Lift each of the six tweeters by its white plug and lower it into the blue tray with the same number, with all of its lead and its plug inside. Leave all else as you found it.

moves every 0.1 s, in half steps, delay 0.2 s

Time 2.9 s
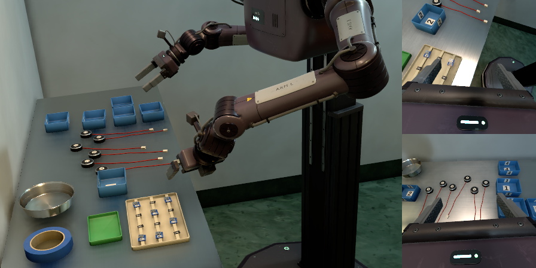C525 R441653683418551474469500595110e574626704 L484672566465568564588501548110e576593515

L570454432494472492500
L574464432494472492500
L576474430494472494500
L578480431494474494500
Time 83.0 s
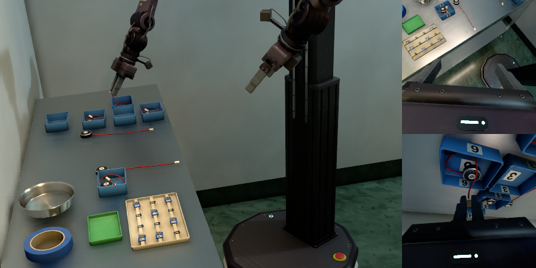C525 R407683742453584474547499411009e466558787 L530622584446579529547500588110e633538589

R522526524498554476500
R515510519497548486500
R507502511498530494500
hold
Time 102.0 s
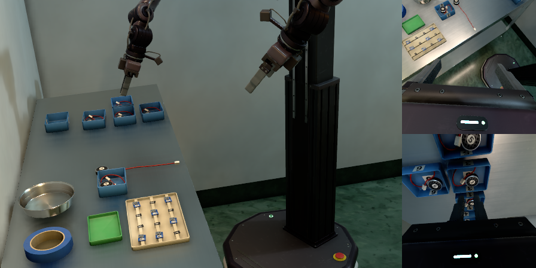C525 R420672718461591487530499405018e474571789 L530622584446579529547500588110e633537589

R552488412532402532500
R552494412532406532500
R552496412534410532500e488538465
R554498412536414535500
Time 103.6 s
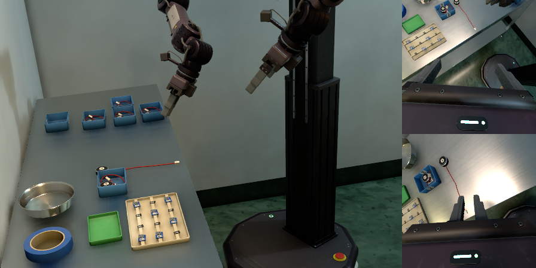C525 R464665642447584487517525595018e471599737 L530622584446579530547499588110e634538589

R534498448524472504500
R525498464514480501500
R513498483506490500500
R504498496
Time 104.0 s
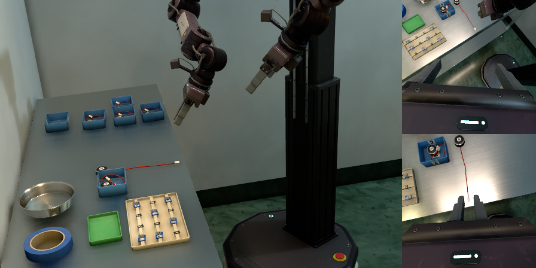C525 R473665628446584495493502600018e480602717 L530622584446579530547499588110e634538589

hold
hold
hold
hold
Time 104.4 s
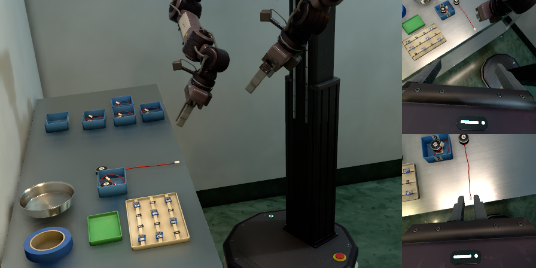C525 R474665627446584495490500600018e482602713 L530622584446579530547500588110e634538589

hold
R500498504
hold
hold
hold
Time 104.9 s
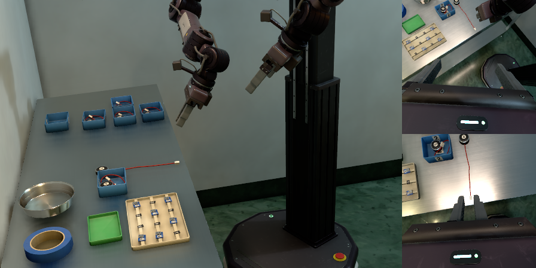C525 R474665626446584495490500600018e482602713 L530622584446579530547499588110e634538589

R500500502
R500508502e500506496 L500506502e496510498
R500522504e500522496 L500522504e496524498
R500538504e500536496 L500538504e496538498
R500548502e500540494 L500548504e496546496
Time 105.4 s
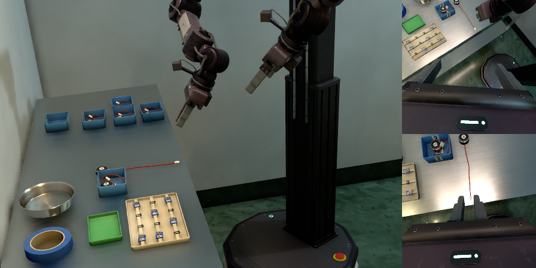C525 R474666626446584495490500600018e482602713 L530622584446579530547500588110e633538589

R500548502e500540494 L502548502e496546496
R500542502e500540496 L502542502e496544498
R502540504e500540496 L502540504e496542498
R502540504e500540496 L500538504e496542498
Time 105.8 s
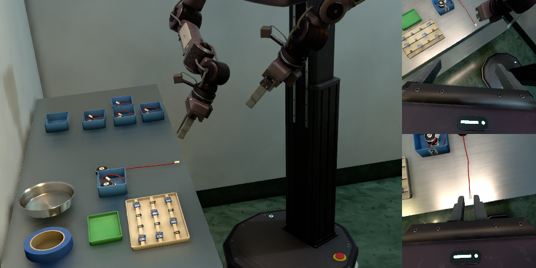C525 R474676627446584495490500600018e481611713 L530633584446579530547499588110e633547588

R500538502e500540496 L500536504e498544498
R500530502e502542498 L500528502e500542500
R500514502e502530500 L500516502e500528500
R500502504 L502504504
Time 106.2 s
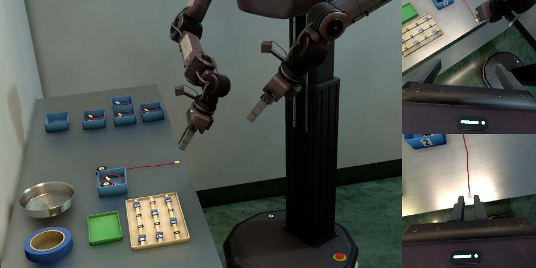C525 R474686627446584495490500600018e481620713 L530642584446579530547499588110e633556588

hold
hold
hold
R490512499500498500500
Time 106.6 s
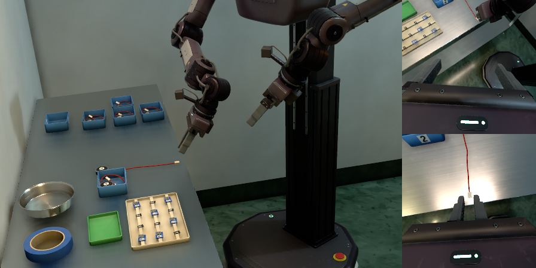C525 R474688627446584495490500600018e482624714 L530644584446579530547500588110e634560589

R482526499500496500500
R476532500
R478532500500498500500
R486526501
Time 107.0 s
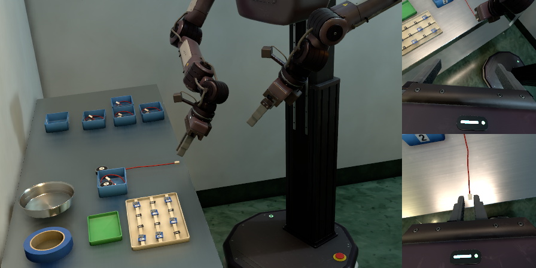C525 R472691626446584494489500599018e480623713 L530644584446579530547499588110e633560589

R494518502
R498508502
hold
hold
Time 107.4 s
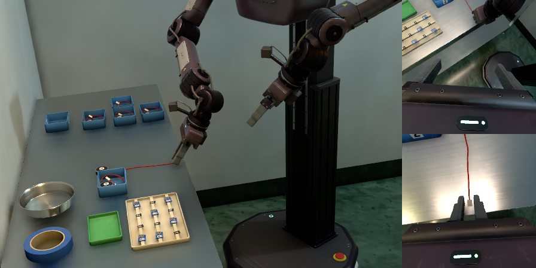C525 R468697626446584494488500599018e479621711 L530644584446579530547499588110e633560589

R500498504500500500482
hold
hold
hold
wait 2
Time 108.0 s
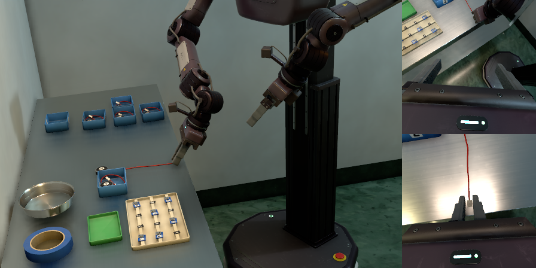C525 R468697626446584494488500599010e479621711 L530644584446579530547499588110e633560589

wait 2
R496474502
R490444499498498498500
R472416498
R452398497
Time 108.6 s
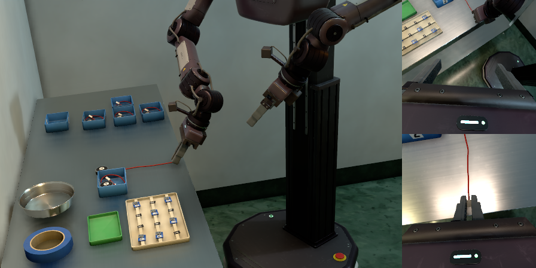C525 R468695626446584494488500599009e479621712 L530644584446579530547499588110e633560589

R432392493
R418396490
R407408487502498500500
R399418485
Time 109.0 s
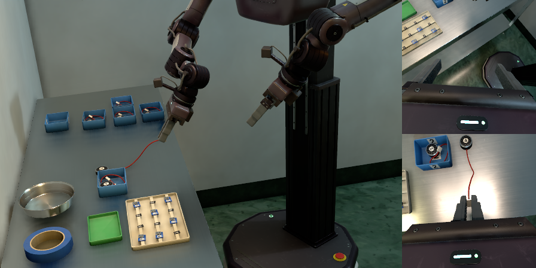C525 R458674625448585492487501599009e479623715 L530644584446579530547500588110e633560589

R393430486
R393438486
R401444487498498502500
R415448488
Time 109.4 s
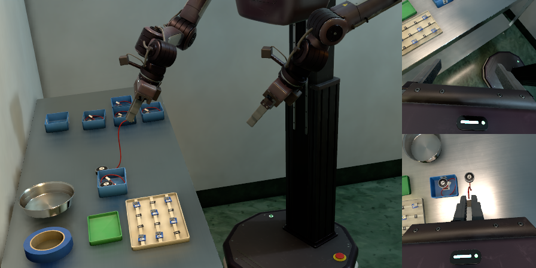C525 R435656621448585493486500599009e476618710 L530644584446579530547499588110e633560589

R432450493
R450448496
R464446497
R472446502
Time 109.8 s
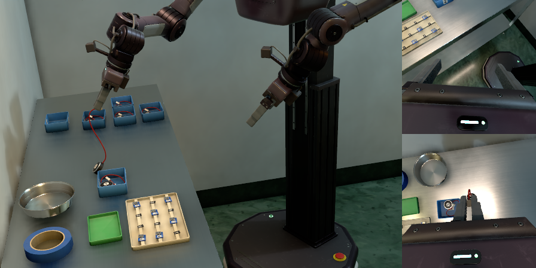C525 R416645618448585492485500599009e468608704 L530644584446579530547499588110e634560589

R467446518502498500500
R457446535502494500500
R458452549504488502500
R464462558508482503500
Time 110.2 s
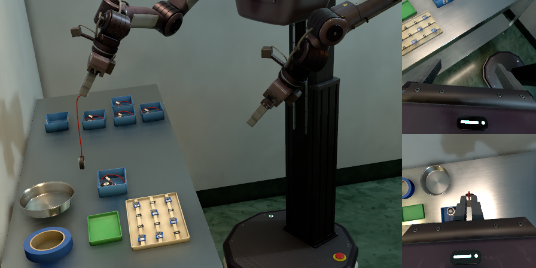C525 R409635618448585492485500599009e466603701 L530644584446579530547499588110e634560589

R467474570510476503500
R468484582510472503500e504526530
R461492597512468503500e511540539
R452498609514466503500e513538543
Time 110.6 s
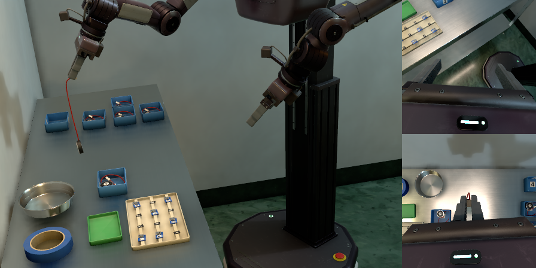C525 R400625629448584489474496596009e465605705 L530644584446579530547499588110e634560589

R444500614514464505500e507528547
R438498616514460505500e493514542
R436498614514460507500
R438500612516460507500
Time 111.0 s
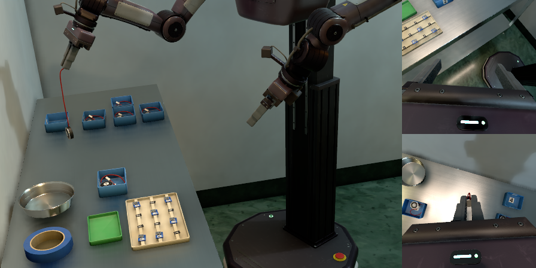C525 R389624654449585483448485584009e468613714 L530644584446579530547500588110e634560589

R440500608514460507500
R442498606512462507500e461472573
R449496601512464507500e469472570
R453498591512466507500e475472564
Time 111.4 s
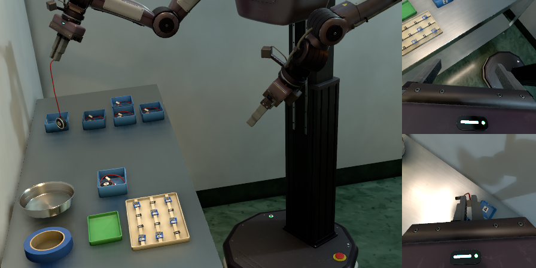C525 R375625678451584477426474562009e462611726 L530644584446579530547499588110e634560589

R460500577510470507500e480472561
R468506562508474507500e484472561
R476514550506480504500e490474557
R483520543504486504500e496482550
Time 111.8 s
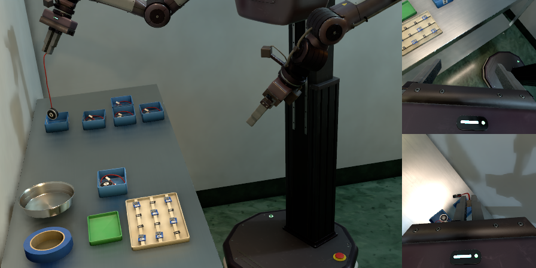C525 R364625698454584472414466538009e456605740 L530644584446579529547500588110e634560589

R490522531502492502500e499488538
R495520520e500490528
R499512510 L502498500
R502504504500500502500
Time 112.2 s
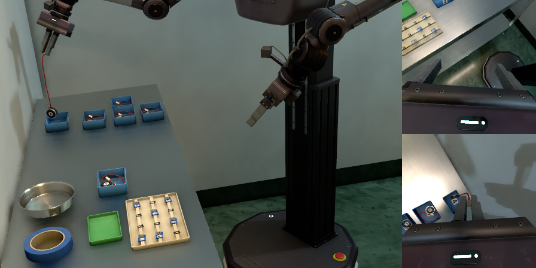C525 R359629707455584469411462526009e455601752 L530644584446579529547499588110e634560589

hold
hold
hold
hold
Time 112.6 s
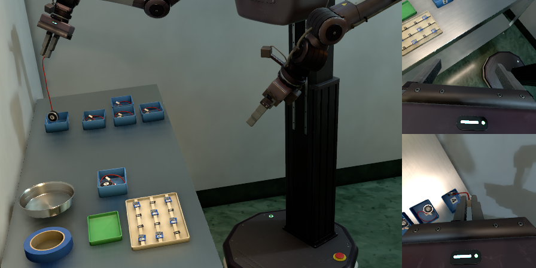C525 R359631709455584469411462526009e456601754 L530644584446579529547500588110e634560589

R504496500
hold
R504498500
hold
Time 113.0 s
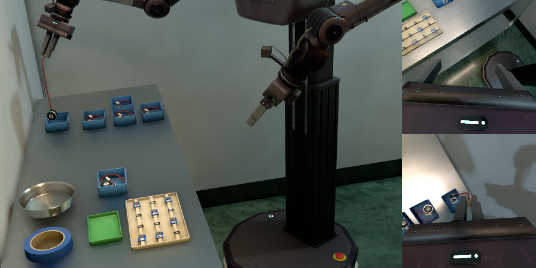C525 R359631709455584469411462526009e456601754 L530644584446579529547500588110e634560589

R504498500
hold
hold
hold
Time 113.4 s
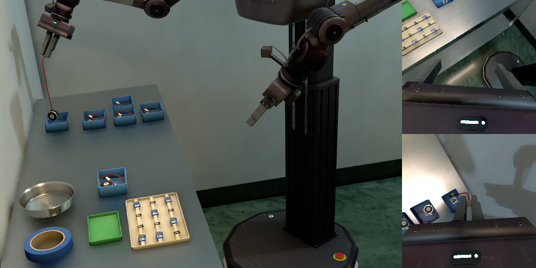C525 R359631708455584469411462526009e456601754 L530644584446579529547500588110e634560589

hold
hold
hold
R506522500e503502508
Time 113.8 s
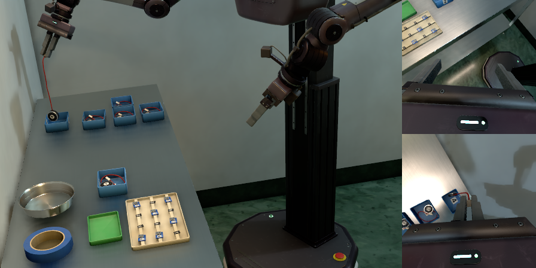C525 R359631708455584469411462526009e456601754 L530644584446579529547500588110e634560589

R506544500500498502500e511506521
R496546504493494508500e514506531
R483536515489488513500e513498541
R476530550495488512500e504472554
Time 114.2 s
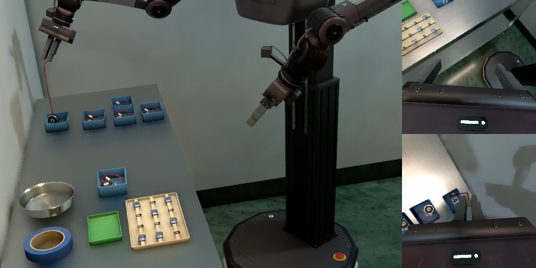C525 R360636708455584469411462526009e457602757 L530644584446579529547499588110e634560589

R471530590502494506500e494444560
R474542614502510498500e494442552
R477556621500528494500e497456536
R484570617499544492500e502478522
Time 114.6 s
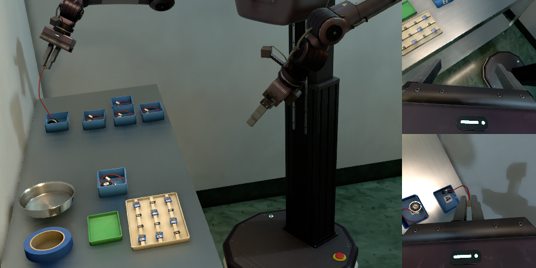C525 R355643715452579463412456521009e459596768 L530644584446579530547499588110e634560589

R492578610495554490500
R505582595493554489500
R517576571491550489500
R538550523493544485500
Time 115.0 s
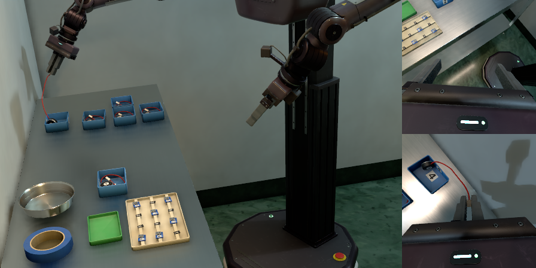C525 R351659744448582477420463547009e460591774 L530644584446579529547500588110e633560589

R560520474495536480500
R578500443489532481500
R589492430481534487500
R586490424473540490500e536522527
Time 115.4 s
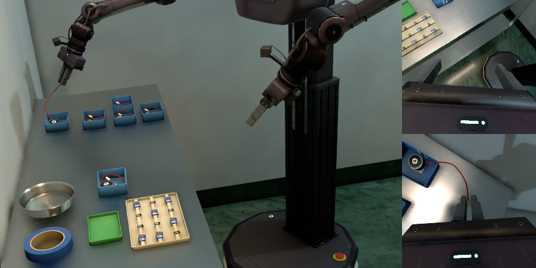C525 R358671750452587489437475573009e463595776 L530644584446579529547500588110e633560589

R574490423467544492500e535532515
R550494419460554493500
R528498416458562495500
R510504418458564495500
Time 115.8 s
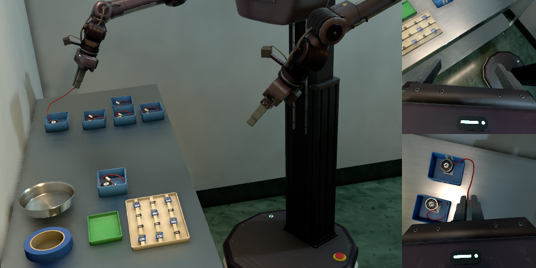C525 R375670734456588485461495592009e471599782 L530644584446579529547500588110e634560589

R499510426460562495500
R497516430464558493500
R495520435469554492500e509550434
R496524440469550488500e507544430
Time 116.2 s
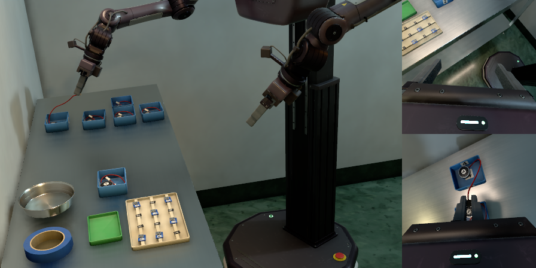C525 R378671716451585481508526596009e475611775 L530644584446579529547499588110e633560589

R496526442469548486500e505534432
R492524445469546488500e503528436
R488522449467546488500
R475516462461548487500
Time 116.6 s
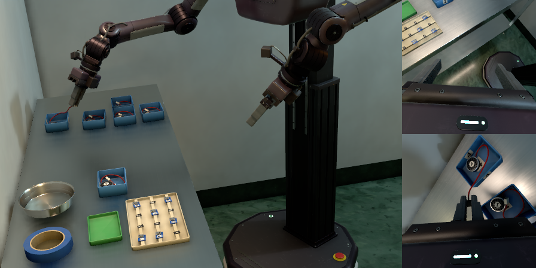C525 R377676702451585480546545576009e477620760 L530644584446579529547500588110e633560589

R462508475457550489500
R445502490457550489500
R432498501457550489500
R423492507461552489500
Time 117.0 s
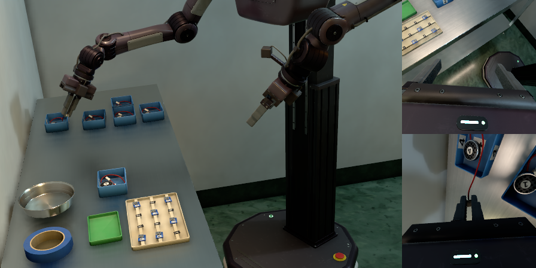C525 R371680693450582473573557538009e476624748 L530644584446579529547499588110e634560589

R423488513467554488500
R431486515469554488500
R442486520471556490500
R460484525471556488500
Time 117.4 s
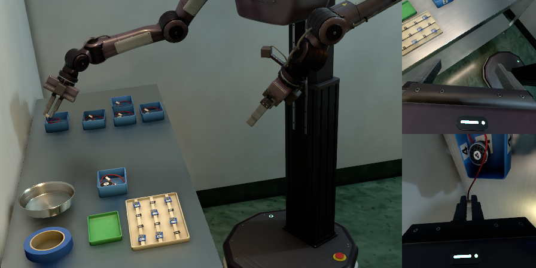C525 R354680694446578470584554489009e468618736 L530644584446579529547500588110e634560589

R480486531471554488500
R499492536467548488500
R513500541465544485500
R527514544461542481500
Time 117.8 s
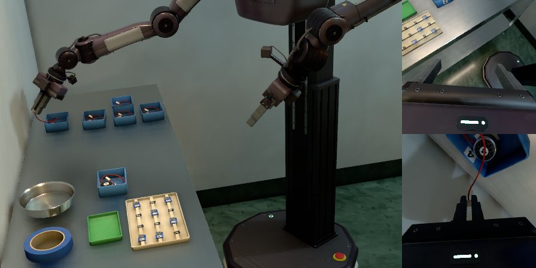C525 R345677698442577475574538444009e463613730 L530644584446579529547500588110e634560589

R535528545457542479500e527522488
R539546541462548475500e521516481
R540554535470554470500
R536552531480554469500
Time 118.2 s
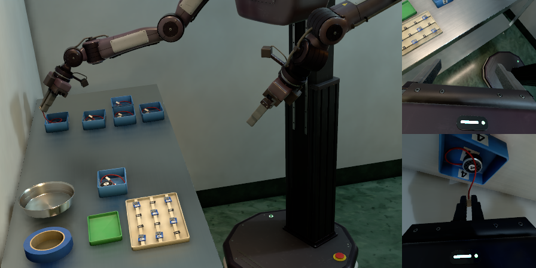C525 R350680708443577471552507415009e469619729 L530644584446579529547500588110e634560589

R530542528490552471500
R522526524494552475500
R515512519495548484500
R507502513499528492500
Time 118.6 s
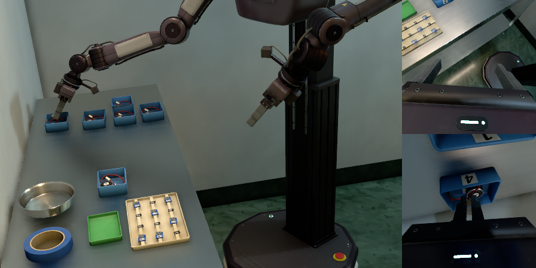C525 R357692714451585479513484402009e471620725 L530644584446579529547500588110e634560589

R502498504500508498500
hold
hold
R502498502500500500500
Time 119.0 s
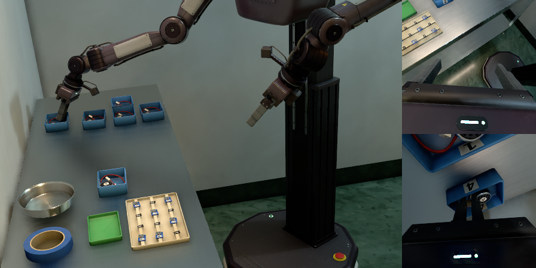C525 R359693717454588488489481402009e471619723 L530644584446579530547499588110e634560589

hold
R502498502500500500510
R502498500500500500509
hold
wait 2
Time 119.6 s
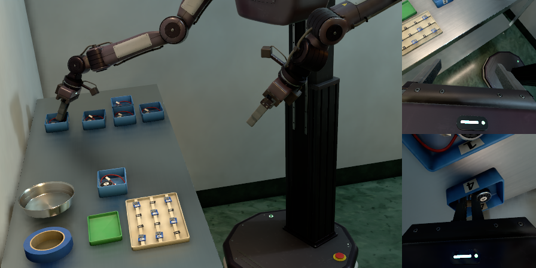C525 R359693717454588489489481402014e471619723 L530644584446579530547499588110e634560589

R502500502
hold
R502498502
hold
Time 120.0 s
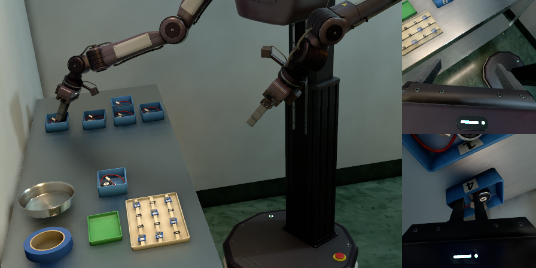C525 R359693717454588489489481402018e471619723 L530644584446579530547499588110e634560589

hold
hold
R502470502
R502440502500498502500
R502416502506488504500
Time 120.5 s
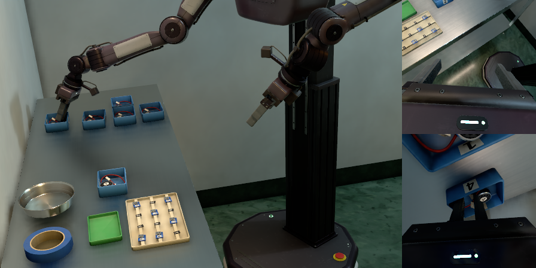C525 R359693717454588489489481402018e471619723 L530644584446579530547499588110e634560589

R504404502512476505500
R507392511518464507500
R516392525523456510500
R536416551525452512500
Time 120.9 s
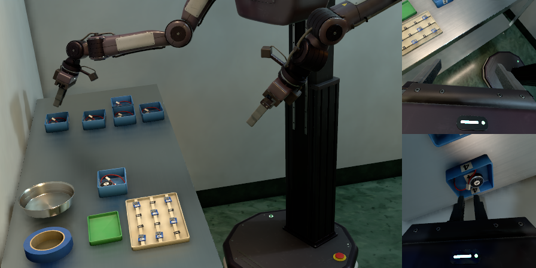C525 R359676717453587488498486401018e475623722 L530644584446579530547499588110e634560589

R557448576527450512500
R570476591527452512500
R573492595527452512500
R573500595527452510500
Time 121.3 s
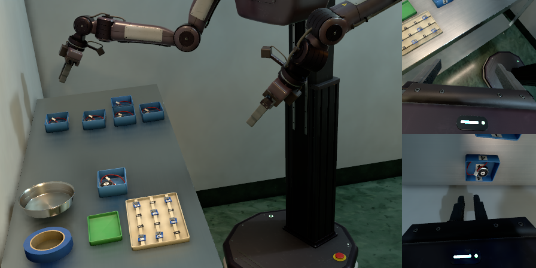C525 R367658727450586488533506406018e483628727 L530644584446579530547499588110e634560589

R573502597527452510500
R573502597529452512500
R571502595529454512500
R566500589525458510500
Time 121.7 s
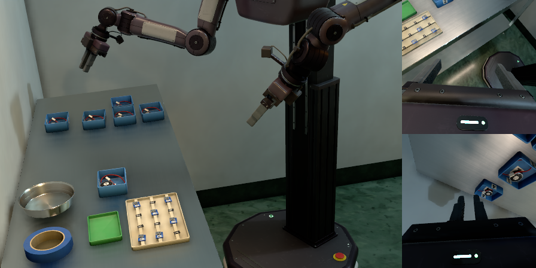C525 R383657747447584487563528427018e493632725 L530644584446579530547499588110e633560589

R561502579522466508500
R550502564516474505500
R537502549510482505500
R520500526
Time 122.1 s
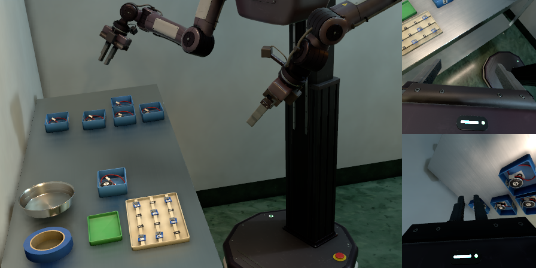C525 R398657766445582487578546457018e490629718 L530644584446579529547500588110e633560589

R507500509
hold
hold
hold
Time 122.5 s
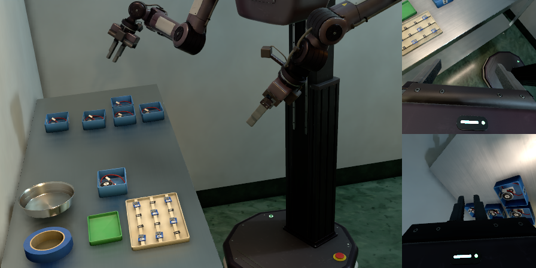C525 R403657772444582486580549465018e484626715 L530644584446579529547499588110e633560589

hold
hold
R500500504
hold
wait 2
